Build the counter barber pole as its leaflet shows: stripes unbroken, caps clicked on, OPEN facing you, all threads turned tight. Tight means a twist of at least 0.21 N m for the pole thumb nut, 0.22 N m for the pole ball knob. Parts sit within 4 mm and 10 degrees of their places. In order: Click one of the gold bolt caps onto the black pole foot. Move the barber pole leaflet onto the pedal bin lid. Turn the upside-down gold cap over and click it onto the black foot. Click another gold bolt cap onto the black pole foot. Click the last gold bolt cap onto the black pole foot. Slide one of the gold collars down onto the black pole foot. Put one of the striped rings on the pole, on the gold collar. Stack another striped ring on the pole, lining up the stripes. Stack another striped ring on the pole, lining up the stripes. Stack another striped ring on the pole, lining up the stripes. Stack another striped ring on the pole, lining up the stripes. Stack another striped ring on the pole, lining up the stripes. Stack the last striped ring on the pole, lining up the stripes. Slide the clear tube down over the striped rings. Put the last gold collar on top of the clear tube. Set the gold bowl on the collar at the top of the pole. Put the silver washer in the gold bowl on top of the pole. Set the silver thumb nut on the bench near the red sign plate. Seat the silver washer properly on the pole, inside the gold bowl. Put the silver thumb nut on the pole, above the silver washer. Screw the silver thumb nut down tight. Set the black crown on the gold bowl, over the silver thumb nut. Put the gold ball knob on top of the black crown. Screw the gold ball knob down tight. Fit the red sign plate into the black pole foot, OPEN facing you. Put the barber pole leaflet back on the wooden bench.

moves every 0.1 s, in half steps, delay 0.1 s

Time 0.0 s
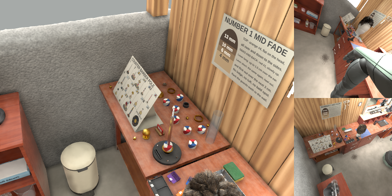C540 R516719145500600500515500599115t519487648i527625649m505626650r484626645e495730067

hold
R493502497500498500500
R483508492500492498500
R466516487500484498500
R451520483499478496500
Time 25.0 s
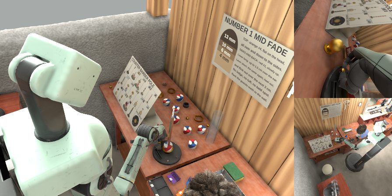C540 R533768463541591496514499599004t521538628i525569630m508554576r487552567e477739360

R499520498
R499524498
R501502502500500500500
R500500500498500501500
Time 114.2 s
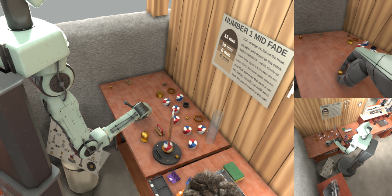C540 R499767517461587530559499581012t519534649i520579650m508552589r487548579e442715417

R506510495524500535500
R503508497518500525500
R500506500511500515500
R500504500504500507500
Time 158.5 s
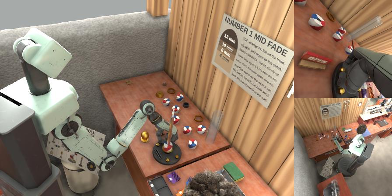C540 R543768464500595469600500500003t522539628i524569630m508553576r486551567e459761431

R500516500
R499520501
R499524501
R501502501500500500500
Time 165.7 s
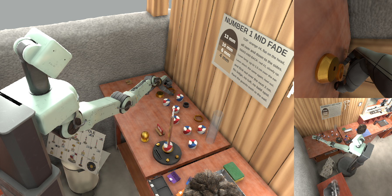C540 R558768589577564502497501600046t519511649i519601650m508552589r486548579e476711485

Rt500502500i500499500
Rt500505500i500495500
hold
Rt501505500
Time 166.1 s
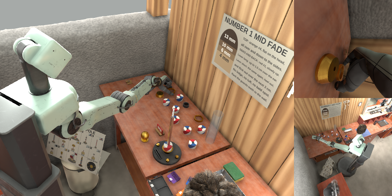C540 R558768589577564502497500600042t518514649i519598650m508552589r486548579e476711485

Rt501505500i501495500
Ri501495500
Rt501504500i501495500
Rt501504500i501495500
Rt501499500i500499500
Rt501503500i501496500
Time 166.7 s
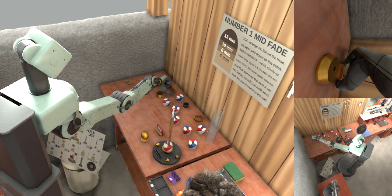C540 R558768589577564502497500600036t518518649i519594650m508552589r486548579e476711485

Rt501505500i501494500m500500497r500500497
Rm500500496r500500496
R501502499t501506499i501493499m500500496
R501496499m500500496r500500497
R501488499m500500496r500500497
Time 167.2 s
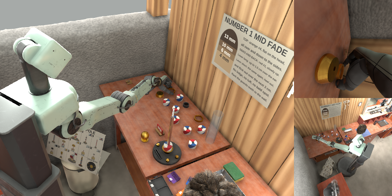C540 R558768589577564502497500600034t519519649i519593650m508552585r486548576e476711485

R500478500r500501497
R500470500m500501497
R500472500r500501498
R500478500
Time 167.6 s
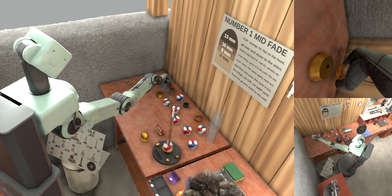C540 R558762589576564502497501600035t519519648i519593650m508553580r486549572e475713484

R500488500
hold
hold
R500494500
R500484500e499488499
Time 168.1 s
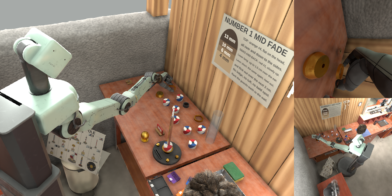C540 R558761589576564502497501600035t519519648i519593650m508553580r486550571e475713484

R499470499e499472499
R499454499e499462499
R500448500e499460499
R500454500e500462500
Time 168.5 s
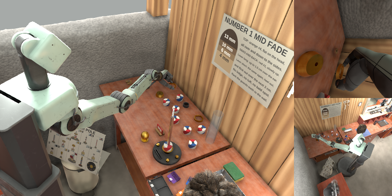C540 R558754589576564502497501600035t519519648i519593650m508553580r486550571e475708483

R500462500e500462500
R500464500e500462500
R500462500e500462500
R500464500e500462500
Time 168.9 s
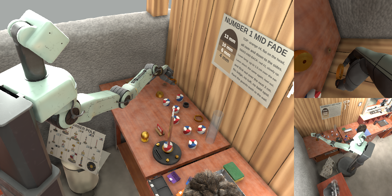C540 R558744589576564502497501600035t519519648i519593650m508553580r486550571e475698483

R500466500e500462500
R500466500e500464500
R500474500e500464500
Re499476499
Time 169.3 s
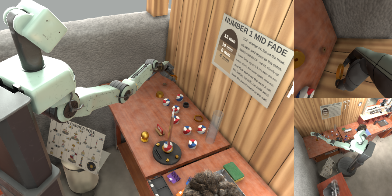C540 R558737589576564502497501600035t519519648i519593650m508553580r486550571e475692483

hold
hold
hold
hold
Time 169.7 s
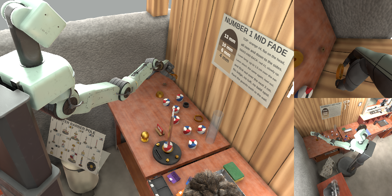C540 R558736589576564502497501600035t519519648i519593650m508553580r486550571e475689483

R506502486500504500500
R515508472500506500500
R527516453500510500500
R538522435500516500500
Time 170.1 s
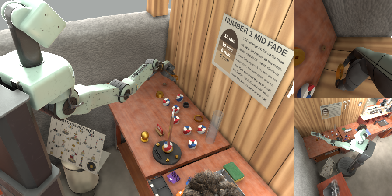C540 R560737585576564500500501600035t519519648i519593650m508553580r486550571e475694480

R548528417501520499500
R556532401501522499500
R559534393500524500500
R562536390500526500500
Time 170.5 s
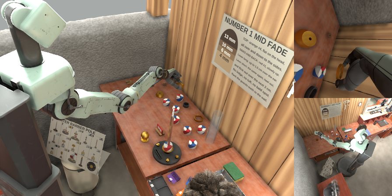C540 R571744564575565489515500599035t519519648i519593650m508553580r486550571e477705469

R563536392499526499500
R563536392499526499500
R560534395499524499500
R556532401500522500500
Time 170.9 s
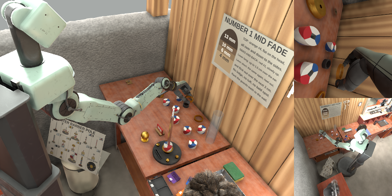C540 R583751543572565476532500595035t519519648i519593650m508553580r486550571e479711462

R547528418500520500500
R536520436499516499500
R524514456499512499500
R514508474
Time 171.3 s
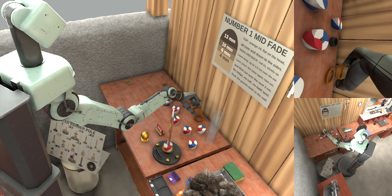C540 R595758522568565465546499589035t519519648i519593650m508553580r486550571e482714455

R508504488500504500500
hold
hold
hold
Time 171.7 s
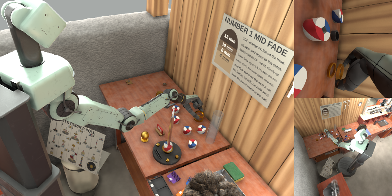C540 R596759520567565463549499587035t519519648i519593650m508553580r486550571e483713454

R500508500497498500500
R500520500
R500526500
R501524501t499506500r500501500
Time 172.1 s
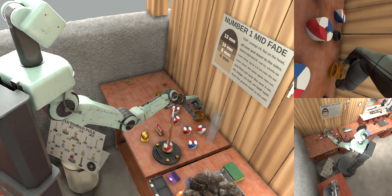C540 R596761520567564463548501588035t519519648i519593650m508553580r486550571e483713455

R500518500
R500512500
hold
hold
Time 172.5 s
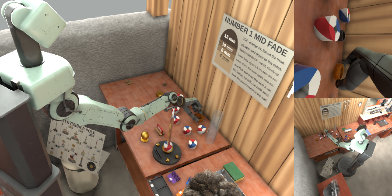C540 R596765520567564463548500588035t518519649i519593650m508553580r486550571e483712455

hold
Rt500503500i500497500
Rt501500500i500499500
Rt500499500i500501500
hold
Rt499499500i500501500
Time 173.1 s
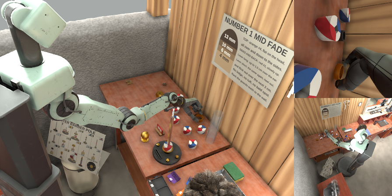C540 R596765520567564463548500588037t518517649i519594650m508553580r486551571e483712455

Rt500499500i500501500
Rt500495500i500505500m500500501
Rt501494500i500507500m500499505r500499504
Rm500500507r500499506
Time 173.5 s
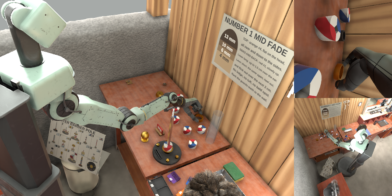C540 R596765520567564463548500588040t518515649i519596650m508553580r486551571e483712455

Rt501498500m500500507r500499506
Rr500499504
Rm500500503r500499503
R500492500
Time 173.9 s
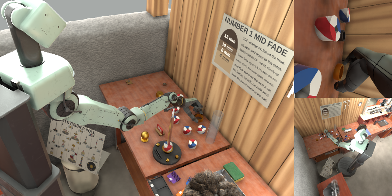C540 R596765520567564463548500588047t519511649i519601650m508553588r487549578e483712455

R500478500
R499460499501504501500
R494446497503512506500
R489446494509524513500
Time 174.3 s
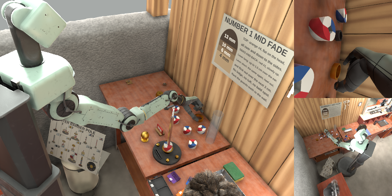C540 R596759519566565462550500587047t519511649i519601650m508553589r487548580e483713455

R483460488518540522500
R484474485522550526500
R485480487526554528500
R486484488530552527500
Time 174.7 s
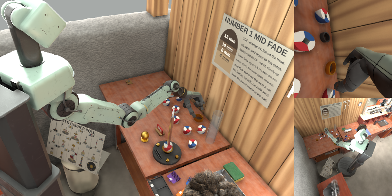C540 R591752517541580456574499568047t519511649i519601650m508553590r487548580e487706460

R490490493536548524500
R495496494540546523500
R497502497543544520500
R501504501545542516500
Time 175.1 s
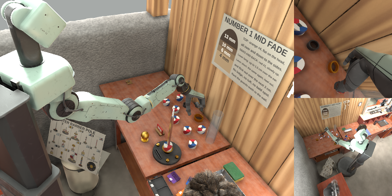C540 R588751516511595473593499536047t519511649i519601650m508553590r487548580e491702459

R504510502548540513500
R507510502551540507500
R511510498551540505500
R516512496550538500500
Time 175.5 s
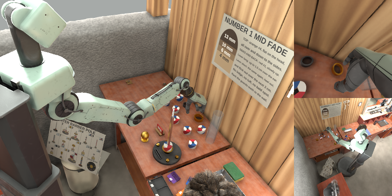C540 R589753518500600508600499505047t519511649i519601650m508553590r487548580e491707453

R520514495551538496500
R523512495546534493500
R524510494537528493500
R520506495529522493500
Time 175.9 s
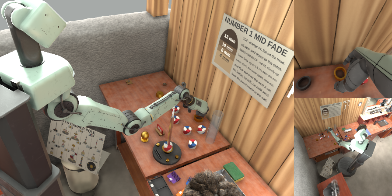C540 R593755518508592539598500481047t519511649i519601650m508553590r487548580e489713448

R513506496519516494500
R507508499510508496500
R503516500
R500526500
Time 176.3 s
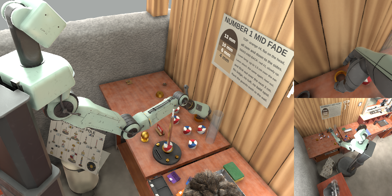C540 R597756518517584551595500469047t519511649i519601650m508553590r487548580e487716446

R500532500
R499532499
R499524499
R499514499
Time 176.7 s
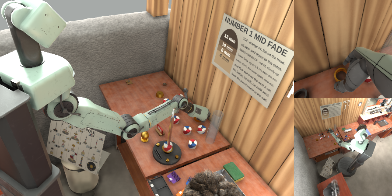C540 R597763518517584551595500469047t519511649i519601650m508553590r487548580e487716445

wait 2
R500500500
hold
R500504500500502500500
R500510500
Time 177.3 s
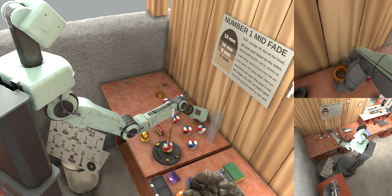C540 R597764518517584551595500469047t519511649i519601650m508553590r487548580e487716445

R501510501501502499500t500503500i500496500
Rt500505500i500495500
Ri500495500
Rt500504500i500495500
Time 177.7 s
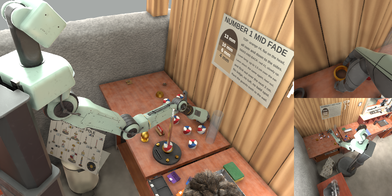C540 R597766518518584552595500467041t519514649i519597650m508553590r487548580e486716446

Rt500504500i500495500
Rt500504500i500495500
Rt500504500i500495500
Rt500501500i500498500
Rt501505499i501495499m500500498r500500498
Rt501508499i502492499m500499496r500500496
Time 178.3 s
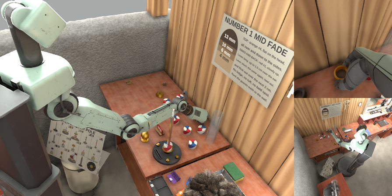C540 R597766518518584552595500467035t519518649i519592650m508553589r487548579e486716446

Ri501493499
Rt500509499i501492499m500500496r500500496
R500496500m500500496r500500497
R500490500m500500496r500500497
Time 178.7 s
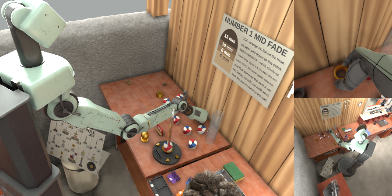C540 R597766518518584552595500467034t520519649i520591650m508552584r487548574e486716446

R500482500m500500496r500501497
R500474500
R500472500m500500496r500501497
R500474500
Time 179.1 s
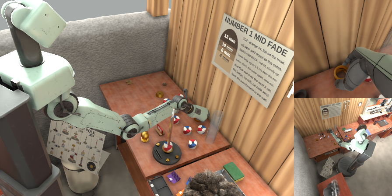C540 R597761518518584552594499467034t520519649i520591650m508552580r487549571e486716445

R499482499m500501497r500501497
hold
hold
Rm500501499r500501499
hold
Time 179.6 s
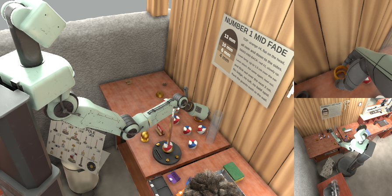C540 R597758518518584552595500467034t520519649i520591650m508554576r486551567e486716445

R499496501
R499484501e501484501
R500470500e501466501
R500456500e501456501
R500448500e501456501
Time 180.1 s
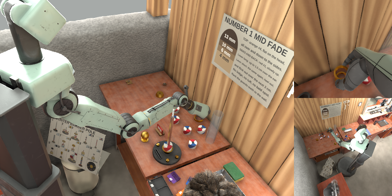C540 R597754518518584552594500467035t520519649i520591650m508554575r486551567e486710445

R500448500e501458501
R500456500e500458500
R500460500e500458500
R500458500e500458500
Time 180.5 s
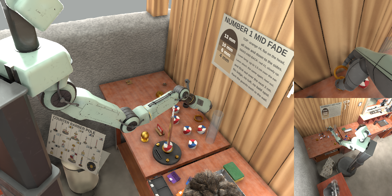C540 R597743518518584551595500467035t520519649i520591650m508554575r486551567e486701446

R500458500e500458500
R500458500e500458500
R500462500e500458500
R500474500e500464500
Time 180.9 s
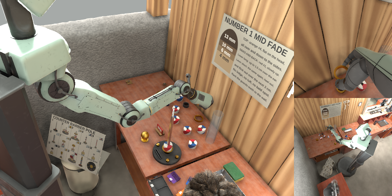C540 R597734518518584552595500467035t520519649i520591650m508554575r486551567e486691446

hold
hold
hold
hold
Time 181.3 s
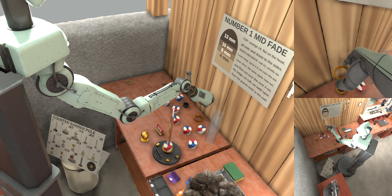C540 R597732518518584552594500467035t520519649i520591650m508554575r486551567e486689446

hold
R492488488
R484478477500498500500
R474466464500496500500
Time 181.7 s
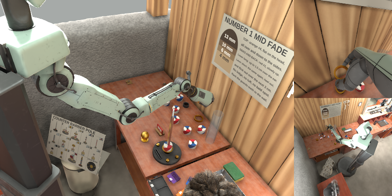C540 R595729516518584552595499468035t520519649i520591650m508554575r486551567e485692444

R468454451500496500500
R460444439500494500500
R456440435500492503500
R452434430500492503500
